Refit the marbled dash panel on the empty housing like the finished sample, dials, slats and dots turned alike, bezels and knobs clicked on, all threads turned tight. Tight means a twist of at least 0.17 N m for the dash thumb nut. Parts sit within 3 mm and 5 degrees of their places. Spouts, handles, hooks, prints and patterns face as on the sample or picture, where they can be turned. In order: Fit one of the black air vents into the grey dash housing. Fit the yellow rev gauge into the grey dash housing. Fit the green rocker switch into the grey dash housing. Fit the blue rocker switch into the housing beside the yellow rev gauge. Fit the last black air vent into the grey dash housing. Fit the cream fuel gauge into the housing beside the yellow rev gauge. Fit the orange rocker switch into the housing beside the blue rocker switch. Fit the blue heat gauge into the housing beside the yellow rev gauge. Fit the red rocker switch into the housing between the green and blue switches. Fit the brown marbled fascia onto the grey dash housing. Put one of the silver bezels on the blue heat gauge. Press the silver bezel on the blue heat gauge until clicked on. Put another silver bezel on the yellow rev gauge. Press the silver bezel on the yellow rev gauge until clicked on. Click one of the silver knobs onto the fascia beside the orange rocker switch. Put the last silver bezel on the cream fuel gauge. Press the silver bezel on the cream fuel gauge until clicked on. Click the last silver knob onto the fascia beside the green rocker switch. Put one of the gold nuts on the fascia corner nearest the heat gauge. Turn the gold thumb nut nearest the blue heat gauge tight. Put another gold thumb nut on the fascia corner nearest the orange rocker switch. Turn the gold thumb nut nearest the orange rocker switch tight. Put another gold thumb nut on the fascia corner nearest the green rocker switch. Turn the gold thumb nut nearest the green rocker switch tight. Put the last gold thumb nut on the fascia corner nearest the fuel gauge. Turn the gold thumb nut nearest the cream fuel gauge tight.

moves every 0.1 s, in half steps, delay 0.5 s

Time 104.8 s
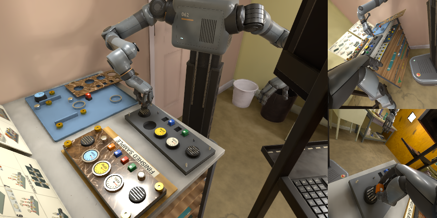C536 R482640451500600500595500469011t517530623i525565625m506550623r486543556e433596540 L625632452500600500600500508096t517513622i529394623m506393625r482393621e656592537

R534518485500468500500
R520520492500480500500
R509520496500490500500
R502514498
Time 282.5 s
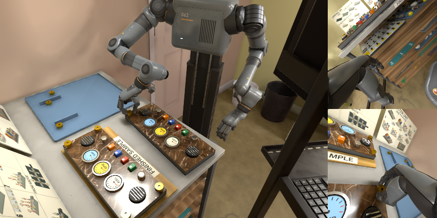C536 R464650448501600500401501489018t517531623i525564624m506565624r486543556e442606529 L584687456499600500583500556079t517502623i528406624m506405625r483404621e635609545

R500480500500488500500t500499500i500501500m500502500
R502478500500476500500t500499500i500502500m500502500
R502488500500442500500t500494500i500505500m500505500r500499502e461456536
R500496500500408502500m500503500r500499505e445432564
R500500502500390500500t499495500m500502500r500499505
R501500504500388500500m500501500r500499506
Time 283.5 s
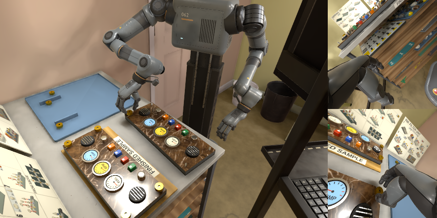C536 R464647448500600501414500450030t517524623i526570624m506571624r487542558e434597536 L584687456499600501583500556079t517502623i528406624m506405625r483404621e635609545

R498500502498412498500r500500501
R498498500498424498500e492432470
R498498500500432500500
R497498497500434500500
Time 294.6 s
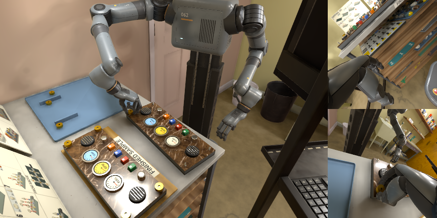C536 R464651450499600500600501505018t516529623i525565624m506563624r486543556e428565521 L584687456500600500583500556079t517502623i528406624m506405625r483404621e635609545

R506500501498508500500
hold
hold
R502498500t502513497i500494499m500494498
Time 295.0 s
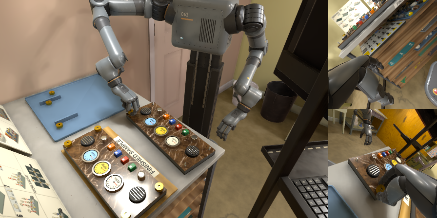C536 R464651451499600501580501440018t516530623i525565624m506563624r486543556e425557535 L584687456499600500583500556079t517502623i528406624m506405625r483404621e635609545

R500498502t500501500i500500501m500499500
R500494502t500499500i500501500m500501500
R500488502t500499500i500501500m500501500
R500482500500490500500t500498499i500502499m500501499
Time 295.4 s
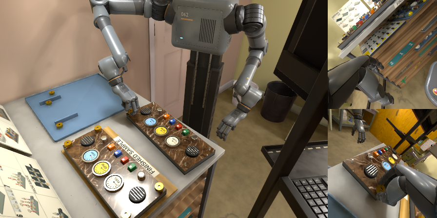C536 R464651451500600501575501434018t516529623i525565624m506563624r486543556e424556537 L584687456500600500583500556079t517502623i528406624m506405625r483404621e635609545

R500480502500476502500t500498499i500502499m500502499
R498488502500446502500t501494500i501506500m500506500r500499504
R498496500500420500500i500504500r500498506
R500500498500404498500r500498508e511530433
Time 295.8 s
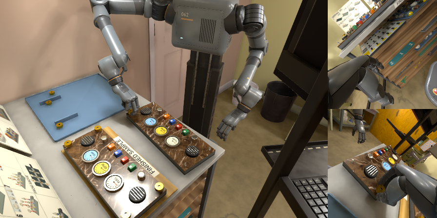C536 R464650451500600500575501434022t516528624i525567625m506566625r486543556e424556538 L584687456499600500583500556079t517502623i528406624m506405625r483404621e635609545

R501500496500398498500
R500498498502398500500r500500504
R500500500502398502500e528520422
R500500500500398502500
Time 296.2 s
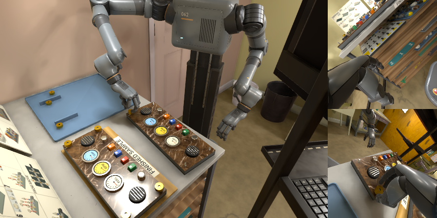C536 R464647451498600500591501458030t516524623i526571624m506570624r487542558e425556536 L584687456499600500583500556079t517502623i528406624m506405625r483404621e635609545

R498500498500398502500r500500501
R498500498502398502500e534504440
R498502500502398502500
R498500498500398502500e528496457
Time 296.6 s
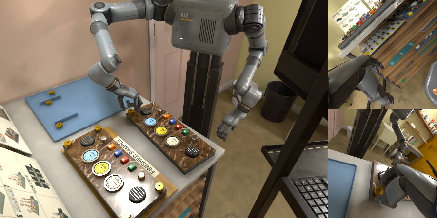C536 R464647451500600499595500530034t516521623i526572624m506572624r487540566e428563522 L584687456500600500583500556079t517502623i528406624m506405625r483404621e635609545

R500500498500398502500
R500498498499398504500
R500500498499402504500e509484486
R500500498500418502500
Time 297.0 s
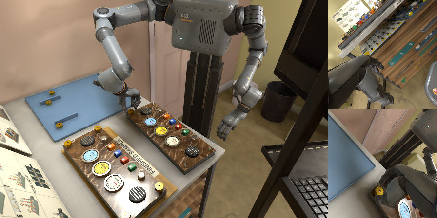C536 R463647451501600499549501587034t516521623i526572624m506572624r487540567e434566507 L584687456500600500583500556079t517502623i528406624m506405625r483404621e635610545

R500500498500438500500
R500500500500464500500
R500500500500486502500
R500500500500496502500
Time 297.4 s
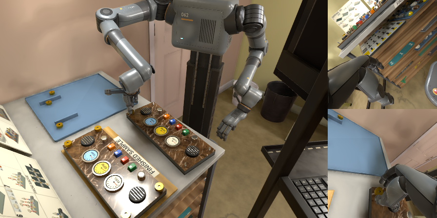C536 R463647451501600499476501597034t516521623i526572624m506572624r487540567e439565501 L584687456499600500583500556079t517502623i528406624m506405625r483404621e635609545

hold
hold
R503514503t500505500i500496500m500495500
R505528503t500510500i499491500m500490500
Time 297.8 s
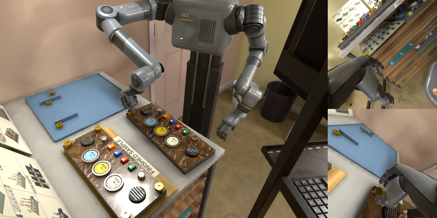C536 R463647450501600500441501580034t516521623i526572624m506572624r487540567e439562500 L584687456499600500583500556079t517502623i528406624m506405625r483404621e635609545

R504522501t501504499i500499500m500499499
R502508500t501513497i500495499m500495498r500500498
Rt503522493i499491497m500492496r500500497
R500500502t503529489i499486496m500487495
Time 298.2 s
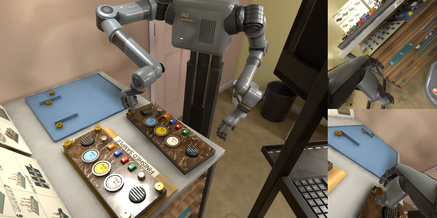C536 R463647450500600500440500580034t516521623i526572624m506572624r487540567e439562500 L584687456499600500583500556079t517502623i528406624m506405625r483404621e635609545

R498500502500508500500m500490496r500500497
R497500503500518500500t503528489i499484495m500489496r500500497
R497500503500538500500r500500497
R497500503500560498500t505528489r500500497
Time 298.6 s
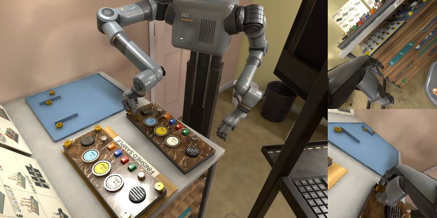C536 R464651450500600500440500580021t517529623i525567624m506565623r487540566e440565499 L584687456499600500583500556079t517502623i528406624m506405625r483404621e635609545

R499500506500584498500i499486496r500500497e497508505
R499500506500600500500
R499500506502608500500r500501498
R499500506500612498500e476508534
